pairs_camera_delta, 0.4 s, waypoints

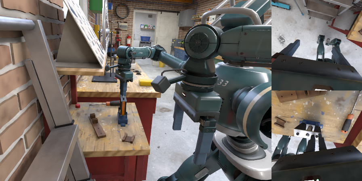R -66 13 898, -6 95 32, -51 -30 80, 12. L 114 109 383, -6 95 32, -13 -32 94, 110. Base. Camera 444, 6 -95 -32

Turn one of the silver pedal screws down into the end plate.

R: position x=+0 y=+0 z=+0 rotation rx=-2.0 ry=+29.1 rz=+9.8 grip=-10 | L: position x=+0 y=+0 z=+0 | base forward=+0 left=+0 turn_left=+0.0
